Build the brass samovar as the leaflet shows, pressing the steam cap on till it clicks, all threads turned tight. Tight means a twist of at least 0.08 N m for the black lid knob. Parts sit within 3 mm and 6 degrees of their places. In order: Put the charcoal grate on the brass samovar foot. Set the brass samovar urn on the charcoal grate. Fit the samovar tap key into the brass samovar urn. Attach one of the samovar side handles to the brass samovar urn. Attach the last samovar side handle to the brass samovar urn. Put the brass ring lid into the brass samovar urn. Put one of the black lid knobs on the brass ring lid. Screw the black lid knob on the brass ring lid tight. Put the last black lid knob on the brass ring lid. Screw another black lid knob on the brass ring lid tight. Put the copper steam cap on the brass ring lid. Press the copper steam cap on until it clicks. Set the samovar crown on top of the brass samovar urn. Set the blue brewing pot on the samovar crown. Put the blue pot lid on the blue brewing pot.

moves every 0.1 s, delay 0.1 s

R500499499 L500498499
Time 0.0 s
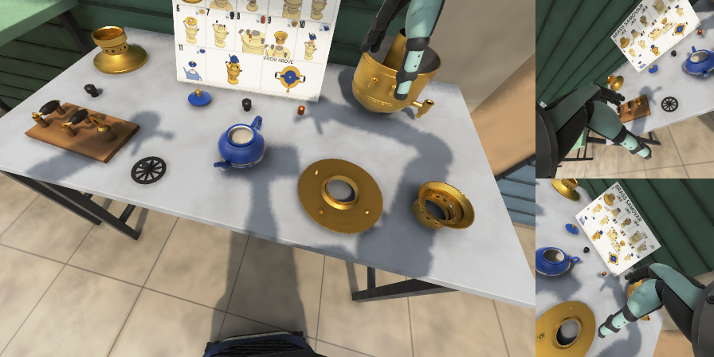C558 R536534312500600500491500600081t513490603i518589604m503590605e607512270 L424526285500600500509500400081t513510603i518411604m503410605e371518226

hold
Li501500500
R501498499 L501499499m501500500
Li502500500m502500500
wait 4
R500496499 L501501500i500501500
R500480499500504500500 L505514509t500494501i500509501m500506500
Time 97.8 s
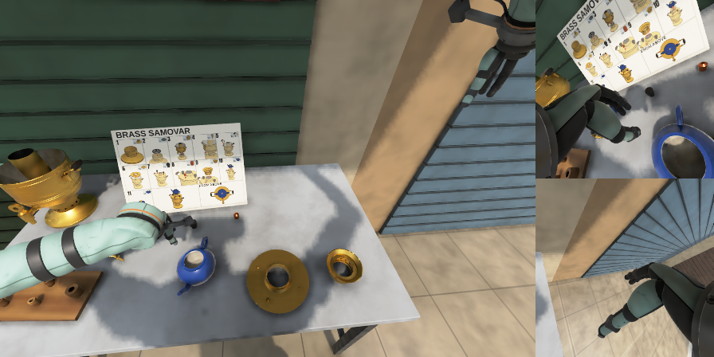C543 R597537348500600501581500558081t513490603i518589604m503590605e612512269 L434628331513599503555495417032t513483604i520438605m505439605e381576263

L447507504499477499500
L447507504499476499500
L448508503499476499500
L448508503500475499500
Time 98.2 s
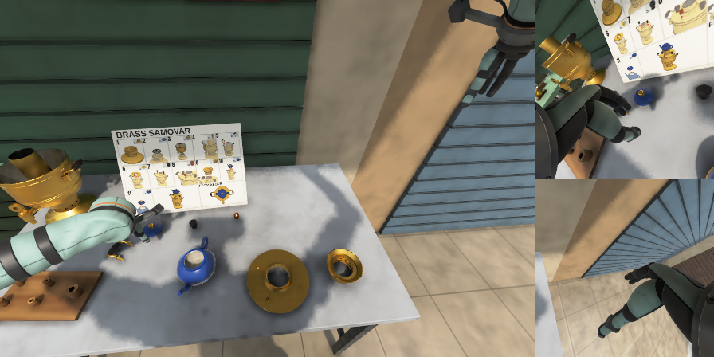C543 R597537348500600501581499558081t513490603i518589604m503590605e612512269 L411631333514599506579492440032t513483604i520438605m505439605e377574258

L449511503500477499500e499499498
L451514503500479499500e501501501
L461519502500484499500
L474522501500489500500
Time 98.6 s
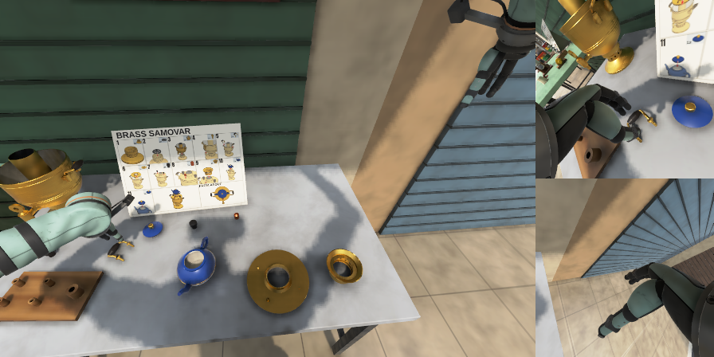C543 R597537348500600501581499558081t513490603i518589604m503590605e612512269 L388637335514599510595490471032t513483604i520438605m505439605e376574256

L488514500
L497504499501498501500
hold
L501498499
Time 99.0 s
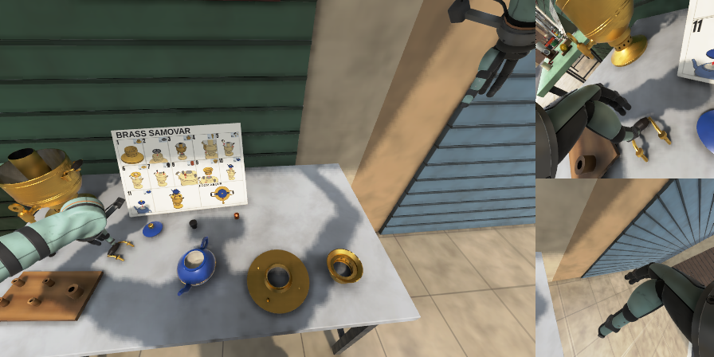C543 R597537348500600501581499558081t513490603i518589604m503590605e612512269 L381644335513598512598489481032t513483604i520438605m505439605e377577256

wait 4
L501498499
hold
L501499500
hold
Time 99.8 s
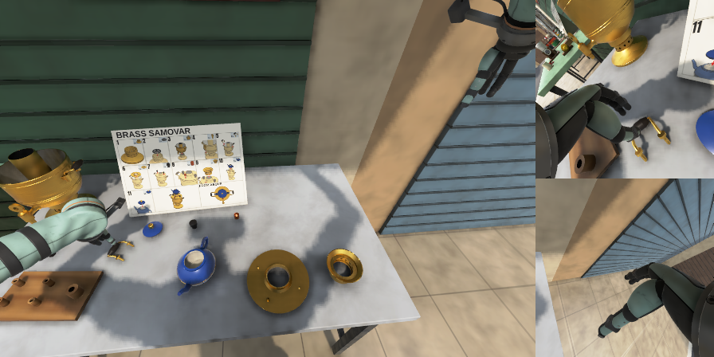C543 R597537348500600501581499558081t513490603i518589604m503590605e612512269 L381643336513599512598490481032t513483604i520438605m505439605e377577257

hold
L500505498
L501512497500499500500
L501515498500498500500
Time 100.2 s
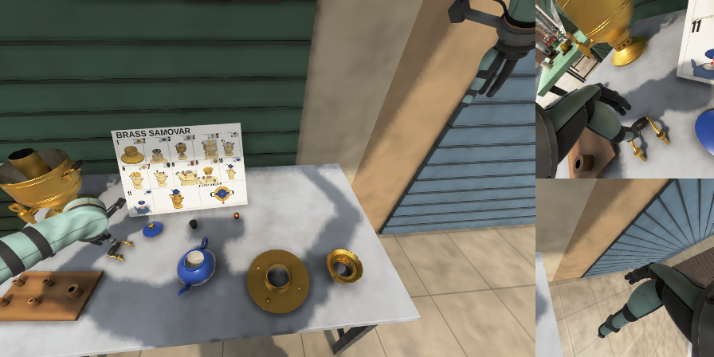C543 R597537348500600501581499558081t513490603i518589604m503590605e612512269 L381645336513599512598490481032t513483604i520438605m505439605e378578257

L500514499
L500512499
L500509499
L500505499
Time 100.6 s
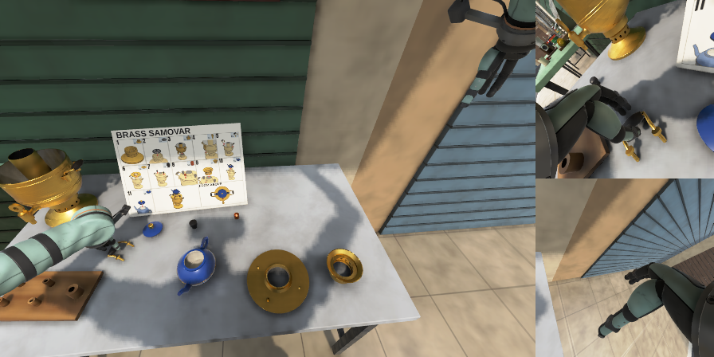C543 R597537348500600501581499558081t513490603i518589604m503590605e612512269 L381652335512599512598490483032t513483604i520438605m505439605e380581257

hold
hold
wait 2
Lt500495500i500505500m500505500
hold
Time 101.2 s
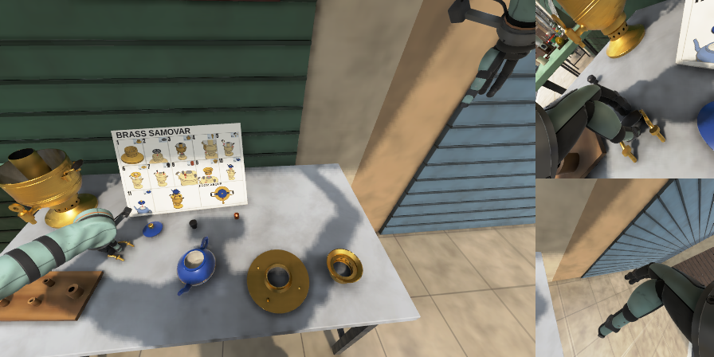C543 R597537348500600501581499558081t513490603i518589604m503590605e612512269 L381653335512599512598490483032t513483604i520438605m505439605e380582258

Lt500495500i500506500m500505500
Lt500496500i500506500m500505500
Lt500496500i500506500m500505500
Li500506500m500505500
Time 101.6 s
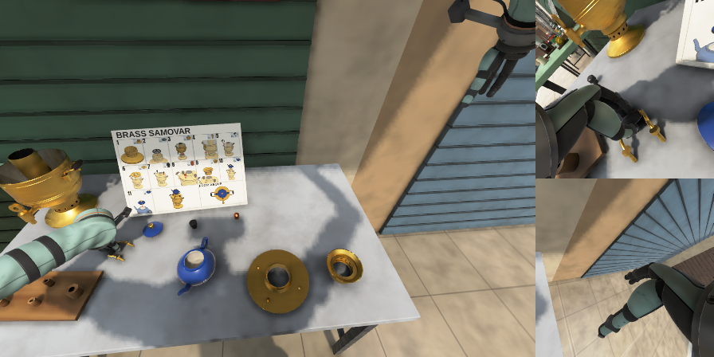C543 R597537348500600501581499558081t513490603i518589604m503590605e612512269 L381653335512599512598490483019t513477604i520446606m505446605e380582258

Lt500501500i500506500
Lt500496499i500502499m500501499
Lt501489497i499504498m500503498
Lt502482495i499505497m500506497
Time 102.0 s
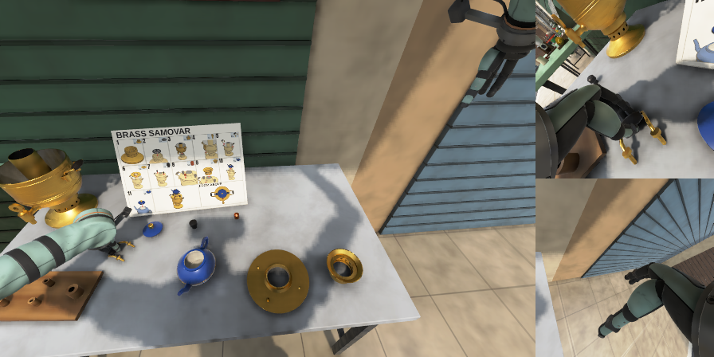C543 R597537348500600501581499558081t513490603i518589604m503590605e612512269 L381653335512599512598490483016t513477604i520449606m505448605e380582258

Li499507497
Li499508497m500508497
hold
hold
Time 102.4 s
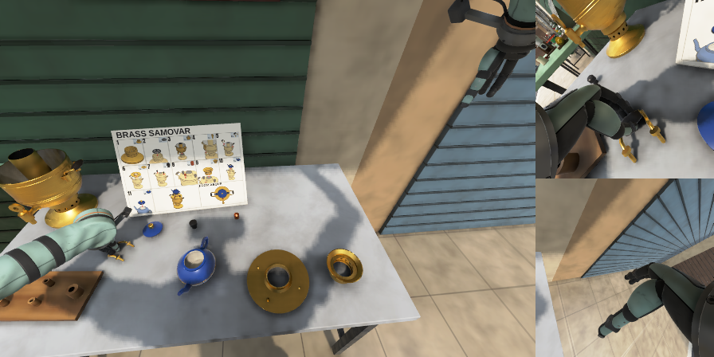C543 R597537348500600501581499558081t513490603i518589604m503590605e612512269 L381653335512599512598490483014t513475604i520449605m505448605e380582258

L500485498
L500472497501501502500
L496467493502504506500
L490468487502507510500
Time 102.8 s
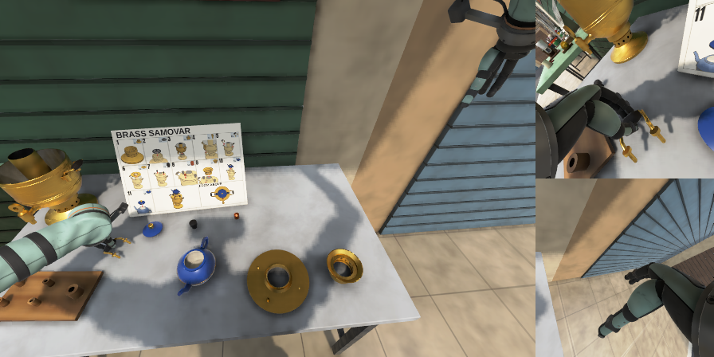C543 R597537348500600501581499558081t513490603i518589604m503590605e612512269 L381646334510599513598492481014t513475604i521449605m506448605e378579256

L485473481503509512500
L481479477504510513500
L479484475505511514500e485480475
L478487474505511515500
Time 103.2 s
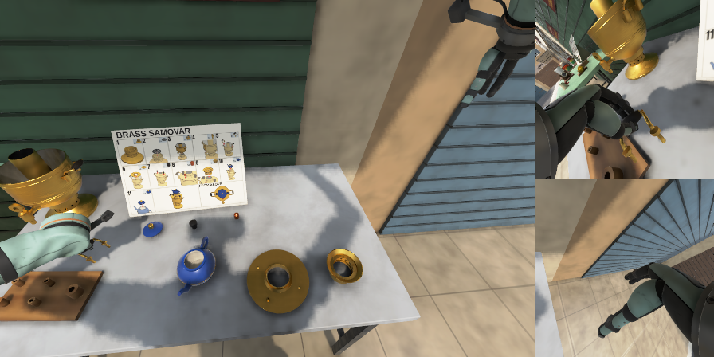C543 R597537348500600501581499558081t513490603i518589604m503590605e612512269 L373635327493598518594512468014t513475604i521449605m506448605e371571247

L478489473506511514500
L478491473507511513500
L477495473507510513500
L477500473506509511500
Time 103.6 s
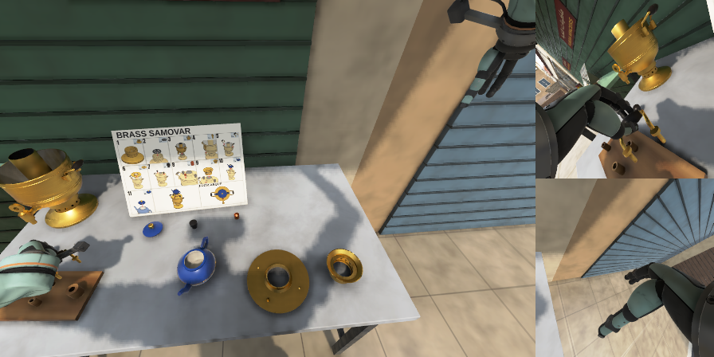C543 R597537348500600501581499558081t513490603i518589604m503590605e612512269 L363631315477592530582535455014t513475604i521449605m506448605e365562234

L483510480505507508500
L490517487504504505500
L495513493502502503500
hold
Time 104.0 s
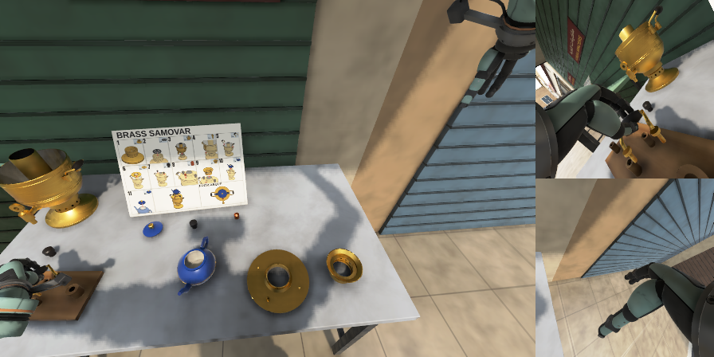C543 R597537348500600501581499558081t513490603i518589604m503590605e612512270 L356636308471587539574546451014t513475604i521449605m506448605e364561227

hold
hold
hold
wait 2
L499502501499499500500
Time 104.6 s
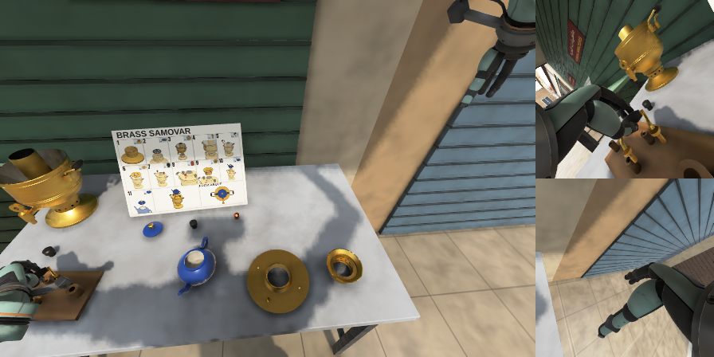C543 R597537348500600501581499558081t513490603i518589604m503590605e612512270 L356637308470587539573547451014t513475604i521449605m506448605e364562227

L498506502497499499500
L499508501
L499508500499499500500
L500507500
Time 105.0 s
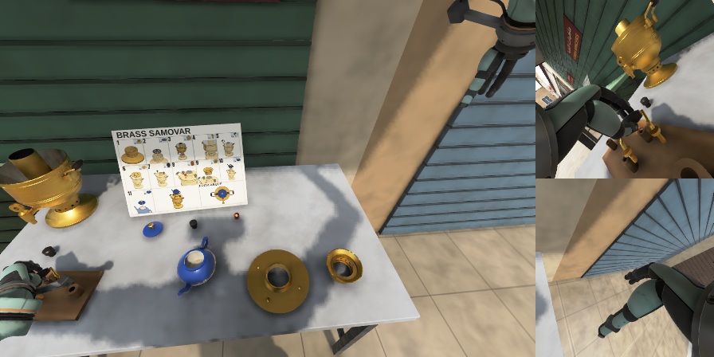C543 R597537348500600501581499558081t513490603i518589604m503590605e612512269 L355640309471588536574545450014t513475604i521449605m506448605e365564228

L500506500t502484495
L500505499
L501504499e501502504
L501502499
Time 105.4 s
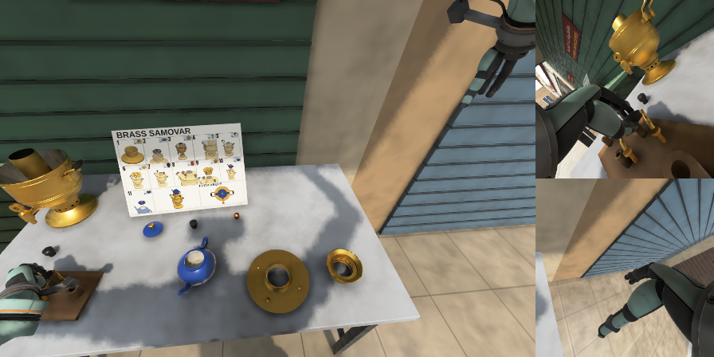C543 R597537348500600501581499558081t513490603i518589604m503590605e612512269 L355643309470589535574545450014t513475604i521449605m506448605e365567229

hold
hold
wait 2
Lt501492498i499504499m500504499
Lt499500500i500501500m500501500
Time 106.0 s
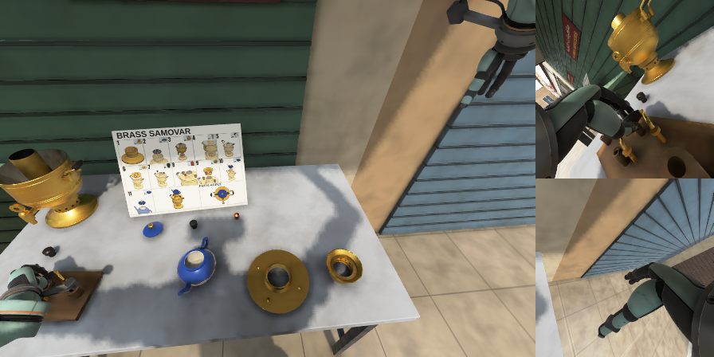C543 R597537348500600501581499558081t513490603i518589604m503590605e612512270 L355644309470589535574545450014t513475604i521449605m506448605e365567230

Lt500501500i500499500m500499500
Lt500501500i500498500m500498500
Lt500502500i500498500
Lt500503500i500497500m500497500
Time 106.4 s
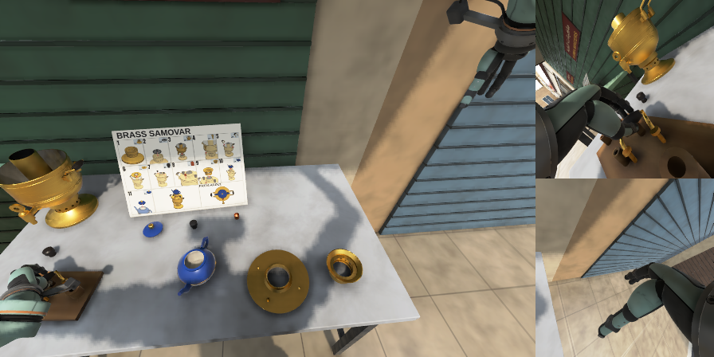C543 R597537348500600501581499558081t513490603i518589604m503590605e612512270 L355644309470589535574545450017t513477605i521447605m506446606e365567230

Lt500507500i500492500m500492500
hold
Lt500504500
Li499498500
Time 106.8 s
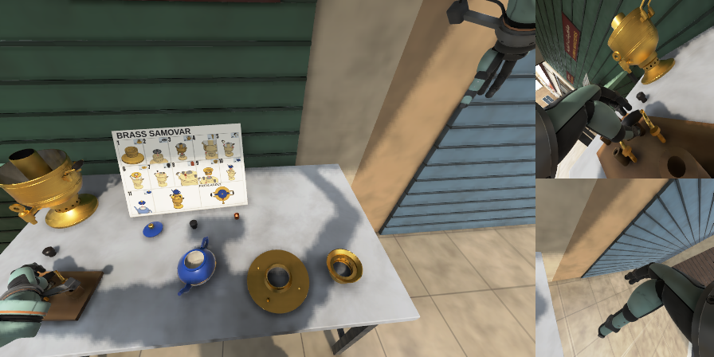C543 R597537348500600501581499558081t513490603i518589604m503590605e612512270 L355644309470589535574545450031t513483605i521439605m506439606e365567230

hold
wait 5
L500498499497501497500
L499498500494501494500
L499497501491500492500
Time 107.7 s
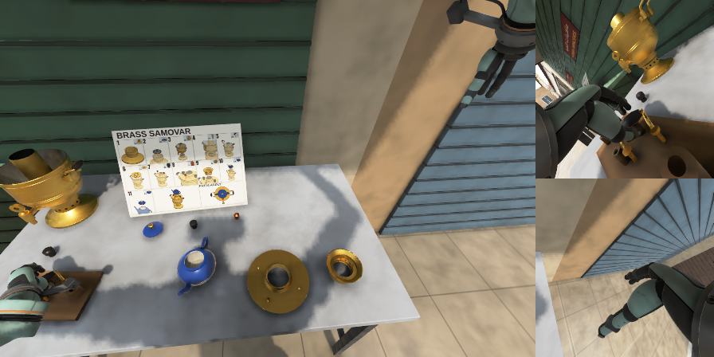C543 R597537348500600501581499558081t513490603i518589604m503590605e612512270 L355644309472590534575543449033t513484605i520438605m506438606e365566230

L498497501489500490500
L499498501489501489500
L499498501489501489500
L498497501488501490500
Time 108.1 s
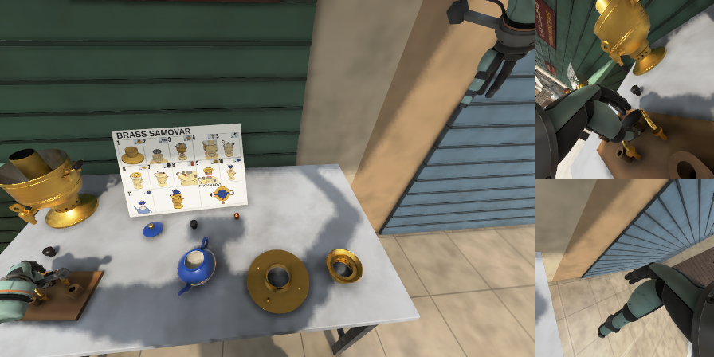C543 R597537348500600501581499558081t513490603i518589604m503590605e612512270 L355645309485597520579524444033t513484605i520438605m506438606e365560231

L498497501488501490500
L499498501489501489500
L499498500490500490500
L499498500491500492500
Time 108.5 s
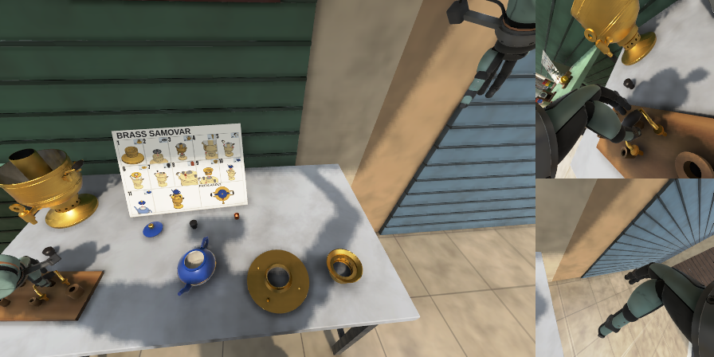C543 R597537348500600501581499558081t513490603i518589604m503590605e612512270 L354645310501600503580500440033t513484605i520438605m506438606e365557234

L500498501493501493500
L500498500496501496500
hold
hold
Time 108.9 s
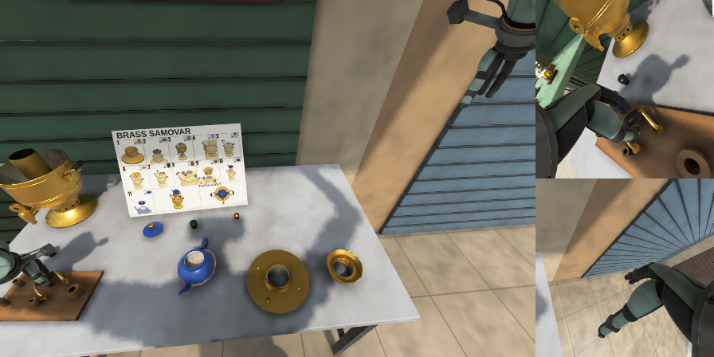C543 R597537348500600501581499558081t513490603i518589604m503590605e612512269 L354644310511599492579486440033t513484605i520438605m506438606e366556236

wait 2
Lt500494500i500505500m500506500
hold
Li500505500m500506500
Lt500495500i500505500m500506500
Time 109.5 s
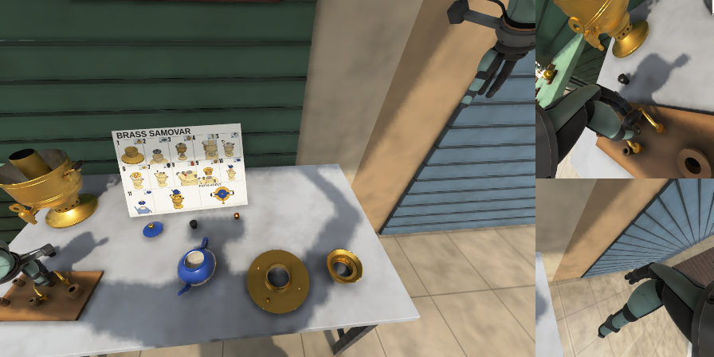C543 R597537348500600501581499558081t513490603i518589604m503590605e612512269 L354644310511599492579486440025t513480605i520442605m506442606e366556236

Lt500496500i500505500m500506500
Lt500496500i500505500m500506500
Lt499500500i500506500m499501499
Lt500496498i500502499m499503498
